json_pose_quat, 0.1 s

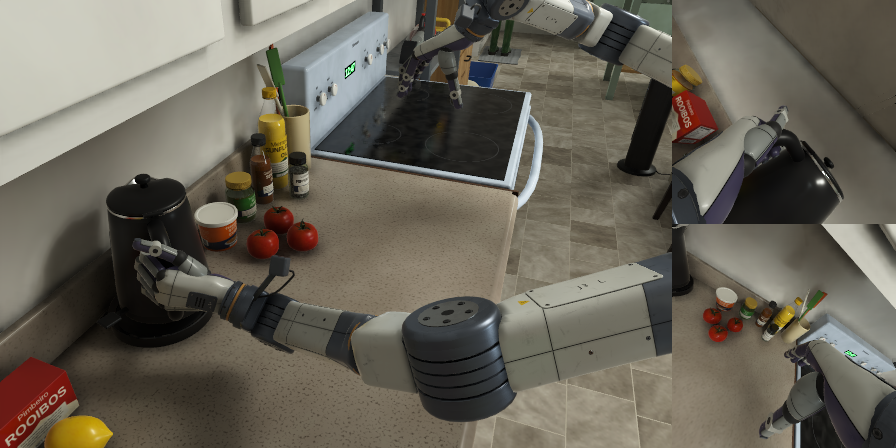R 621 -84 1220, 0 0 -100, 100 0 0, 96, tips 15 -12 123, 21 106 124, 4 106 125, -13 107 122, -28 104 102. L 797 437 1113, 91 -30 27, -25 -95 -21, 0, tips 57 -99 79, 22 -46 80, 5 -47 79, -12 -46 74, -29 -48 71. Base. Camera 208 812 1560, 48 -69 -54, -82 -58 0
{"right": {"position": [0.621, -0.084, 1.220], "rotation": [0.001, -0.707, -0.707, 0.001], "gripper": 0.096, "thumb": [0.015, -0.012, 0.123], "index": [0.021, 0.106, 0.124], "middle": [0.004, 0.106, 0.125], "ring": [-0.013, 0.107, 0.122], "little": [-0.028, 0.104, 0.102]}, "left": {"position": [0.797, 0.437, 1.113], "rotation": [0.040, 0.581, -0.159, 0.797], "gripper": 0.000, "thumb": [0.057, -0.099, 0.079], "index": [0.022, -0.046, 0.080], "middle": [0.005, -0.047, 0.079], "ring": [-0.012, -0.046, 0.074], "little": [-0.029, -0.048, 0.071]}, "base": [0.000, 0.000, 0.000]}

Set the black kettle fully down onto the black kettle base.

{"right": {"position": [0.619, -0.085, 1.222], "rotation": [0.000, -0.707, -0.707, 0.000]}, "left": {"position": [0.793, 0.436, 1.120], "rotation": [0.040, 0.572, -0.155, 0.805], "index": [0.022, -0.047, 0.078], "middle": [0.005, -0.048, 0.077], "ring": [-0.012, -0.047, 0.073], "little": [-0.029, -0.048, 0.072]}}
